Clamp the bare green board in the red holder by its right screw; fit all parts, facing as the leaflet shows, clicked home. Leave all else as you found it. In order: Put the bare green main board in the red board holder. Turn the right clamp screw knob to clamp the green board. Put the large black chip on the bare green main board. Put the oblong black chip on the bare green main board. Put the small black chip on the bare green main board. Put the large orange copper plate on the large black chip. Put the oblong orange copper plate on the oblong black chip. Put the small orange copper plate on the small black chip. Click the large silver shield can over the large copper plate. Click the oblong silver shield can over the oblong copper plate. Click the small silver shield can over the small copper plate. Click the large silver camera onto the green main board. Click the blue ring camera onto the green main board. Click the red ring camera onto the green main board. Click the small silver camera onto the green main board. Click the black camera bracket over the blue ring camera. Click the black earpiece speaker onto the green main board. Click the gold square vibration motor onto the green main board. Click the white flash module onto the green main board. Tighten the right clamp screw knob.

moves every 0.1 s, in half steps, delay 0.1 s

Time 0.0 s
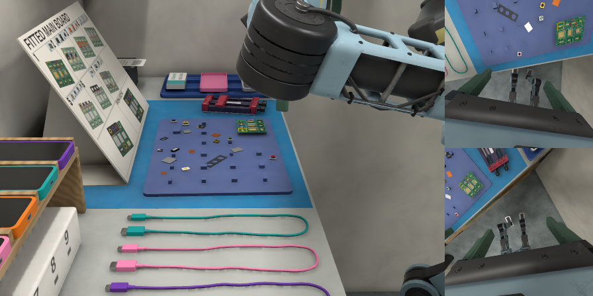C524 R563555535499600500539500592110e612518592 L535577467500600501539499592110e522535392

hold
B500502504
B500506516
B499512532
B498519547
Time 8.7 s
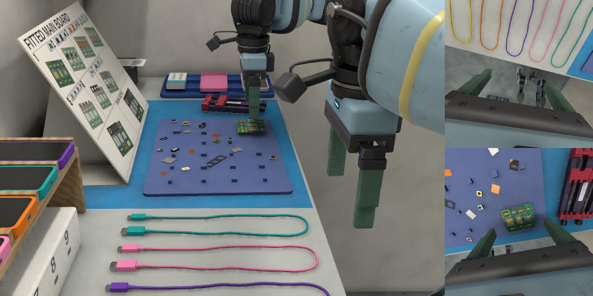C524 R518594507500600500496499600100e568547566 L541577377500600501495499600110e573539308

hold
hold
hold
R500524500500500500486
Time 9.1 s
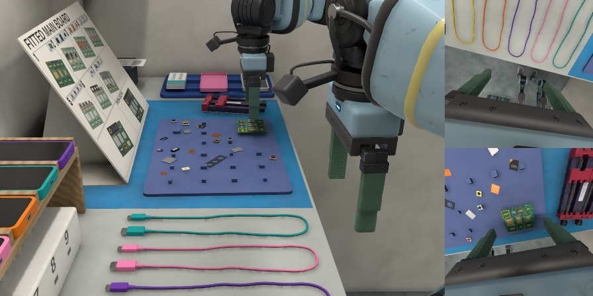C524 R518594507500600500496500600100e568547566 L541577376500600501495499600110e574539308

R499548502
R499552502
R500542500
R500524500
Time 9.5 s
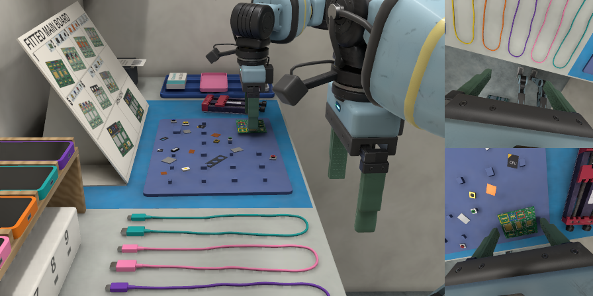C524 R518601508500600501496499600086e568550566 L541577376500600501495499600110e574539308

hold
hold
R500500500499500502460
R500500500499500502460
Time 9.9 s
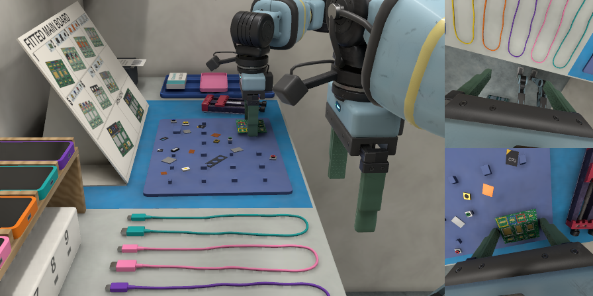C524 R518605508500600500496500600086e568551566 L541577376500600501495499600110e574539308

R500500500500500500460
R500500500500500500490
R500500500500500500490
R500500500500500500490
hold
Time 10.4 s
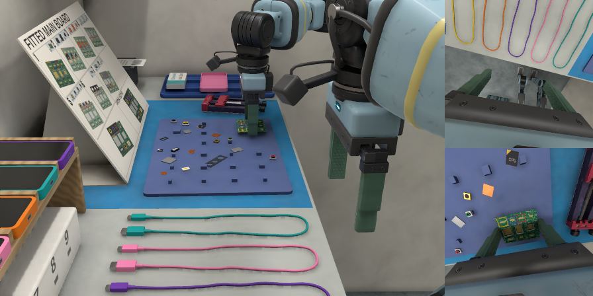C524 R518605508499600500496500600077e568551567 L541577376500600501495499600110e574539308

hold
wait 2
R499472507500502500500
R495446522
R489452558500508500500
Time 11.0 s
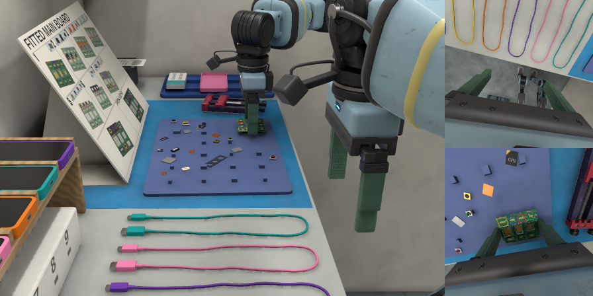C524 R518603508499600500496500600077e569551567 L541577376500600501495499600110e574539308

R486476591501516498500
R482490609500520500500
R484498607500520500500e543500524 Le501500498
R486502594500516500500e536500519
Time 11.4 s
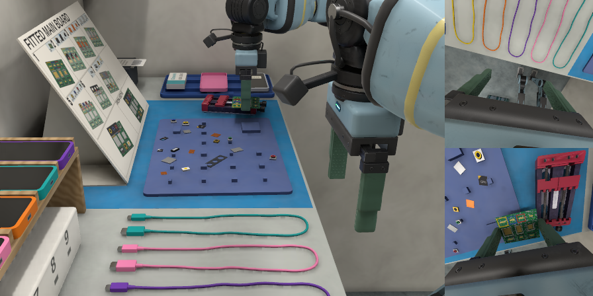C524 R515596525500600500506500600077e576550572 L541577376500600501495499600110e574539308

R487504577502514501500e524502512
R490514554
R493524531500504500500
R497518513
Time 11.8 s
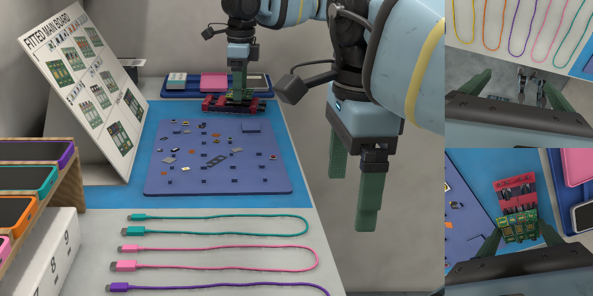C524 R513597541499600500516500599077e582550575 L541577376500600501495499600110e574539308

hold
R501500498
hold
hold
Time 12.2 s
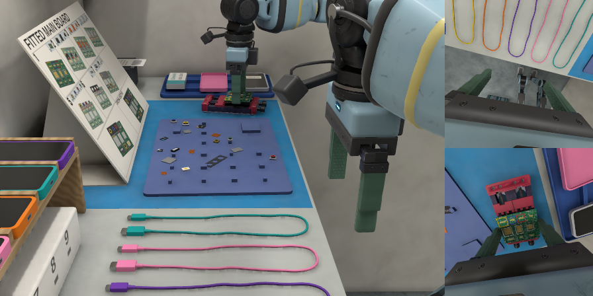C524 R512600544499600500517500599077e583551575 L541577376500600501495499600110e574539308

hold
hold
R500508500501502498500
R498514499
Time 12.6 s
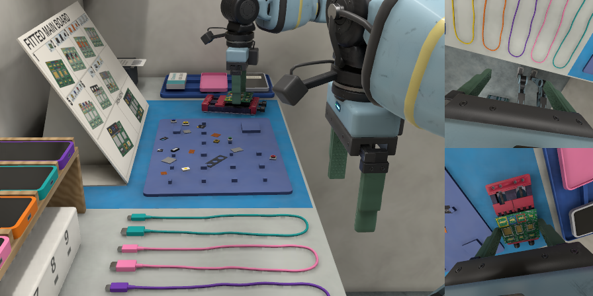C524 R512600544499600500517500599077e583551575 L541577376500600501495499600110e574539308

R498514499
R500510500
R500506500
R500506500
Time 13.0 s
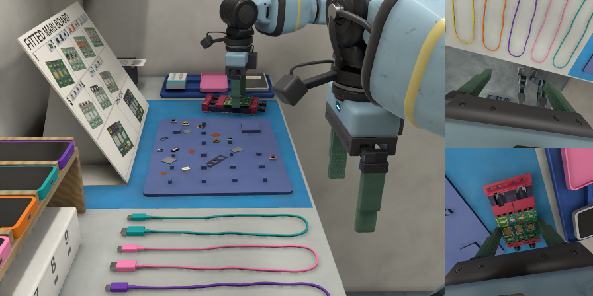C524 R512602543500600500518500598077e582552575 L541577376500600501495499600110e574539308

hold
hold
hold
R500504500501500498511
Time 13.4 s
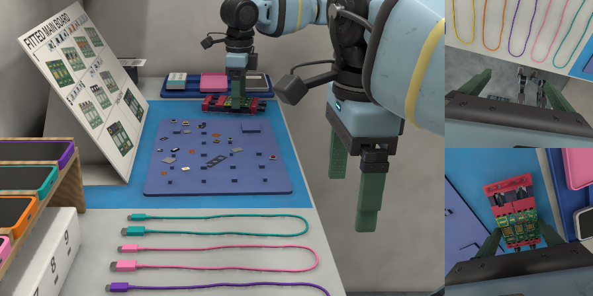C524 R512603543500600500517500598077e583552575 L541577376500600501495499600110e574539308

hold
L500500500
hold
hold
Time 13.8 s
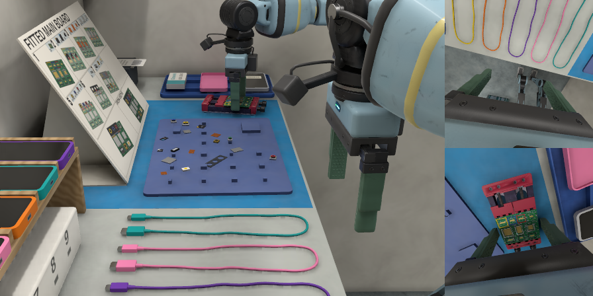C524 R512603543500600500517500598088e582552575 L541577376500600501495499600110e574539308

hold
R509486502
R522464502
R542458505500500500462
R563472507
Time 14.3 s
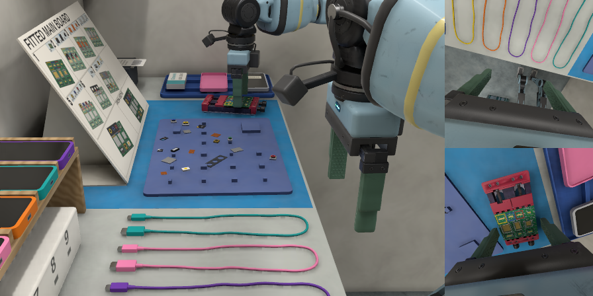C524 R514600544500600500518500598088e584551575 L541577376500600501495499600110e574539308

R567488510500500500460
R553496507499500502460
R530500504498500499461
R514500501
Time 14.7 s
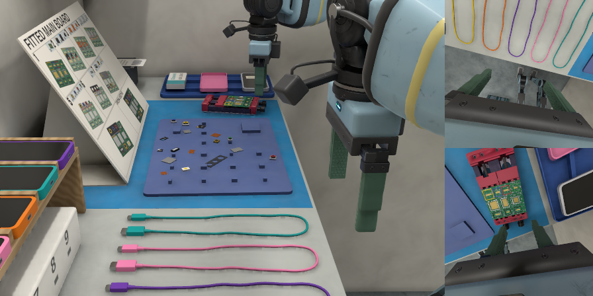C524 R527596545499600501517500598045e595552579 L542577376500600501495499600110e574539308

R503500500
R500500500500500500500
hold
hold
hold
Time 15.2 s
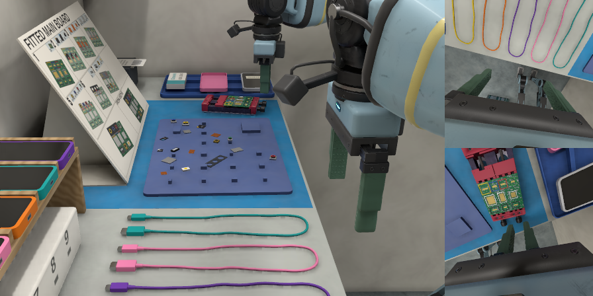C524 R528596546500600500517500598020e597552580 L541577376500600501495499600110e574539308

hold
R498524493500500500480
R497544488
R497538488
R499516494
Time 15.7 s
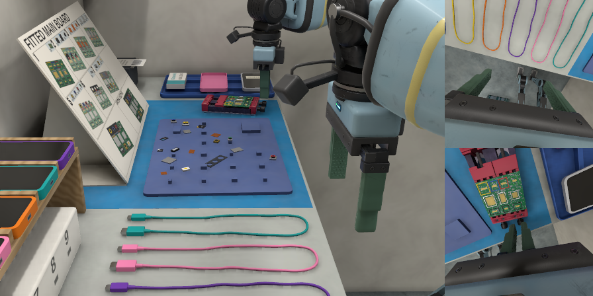C524 R528601544500600500517500598004e596553580 L542577376500600501495499600110e574539308

R502504507
R503502518
R506502525
R506502525
